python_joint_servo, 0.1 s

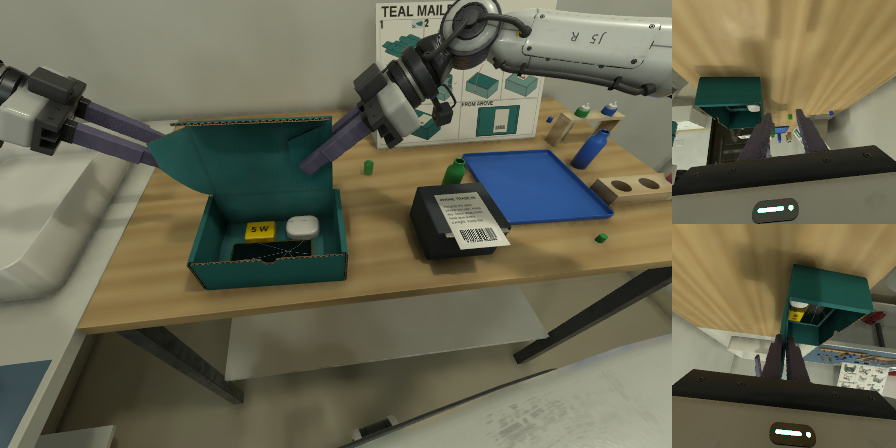R joints 105 55 -101 101 -48 50 -46, 501 -89 137, 15 75 -64, -98 19 0, 9. L joints 87 37 -74 59 -53 81 -68, 594 125 137, 0 -77 -64, 100 1 0, 45. Torso joints 235. Base. Head -17 49. Camera 145 -23 401, 63 -19 -75, -29 -96 0
right.servo_j([1.826, 0.959, -1.766, 1.768, -0.836, 0.864, -0.809])
right.gripper.move(0.009)
left.servo_j([1.515, 0.640, -1.289, 1.028, -0.931, 1.416, -1.182])
left.gripper.move(0.045)
torso.move(0.235)
base.move(0.000, 0.000, 0.000)
head.move(-0.299, 0.851)

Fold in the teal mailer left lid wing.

right.servo_j([1.826, 0.957, -1.770, 1.768, -0.841, 0.863, -0.805])
right.gripper.move(0.005)
left.servo_j([1.526, 0.663, -1.317, 1.062, -0.885, 1.473, -1.248])
